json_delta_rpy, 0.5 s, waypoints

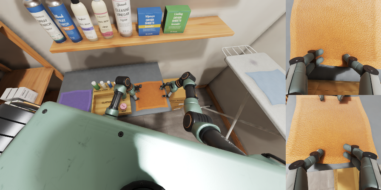R 538 -42 21, -14 56 -81, 93 37 9, 51, tips 0 -35 146, 12 33 147, -12 33 147. L 460 155 20, 19 -31 -93, -93 -37 -6, 51, tips 0 35 145, 12 -33 146, -12 -33 146. Base. Camera 114 17 728, 44 12 -89, 26 -97 0

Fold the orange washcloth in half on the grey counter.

{"right": {"position": {"x": -0.4, "y": -0.4, "z": -1.9}, "rotation": {"roll": -0.2, "pitch": 0.1, "yaw": 0.0}, "grip": 0.31, "thumb": {"thumb_x": 0.0, "thumb_y": 6.5, "thumb_z": 0.0}, "index": {"index_x": 0.0, "index_y": -6.4, "index_z": 0.0}, "middle": {"middle_x": 0.0, "middle_y": -5.3, "middle_z": 0.0}}, "left": {"position": {"x": -0.6, "y": -0.3, "z": -3.0}, "rotation": {"roll": 0.0, "pitch": 0.2, "yaw": 0.0}, "grip": 0.32, "thumb": {"thumb_x": 0.0, "thumb_y": -5.4, "thumb_z": -0.1}, "index": {"index_x": 0.0, "index_y": 6.2, "index_z": 0.0}, "middle": {"middle_x": 0.0, "middle_y": 4.8, "middle_z": 0.0}}, "base": {"forward": 0.1, "left": -0.1, "turn_left": 0.0}}
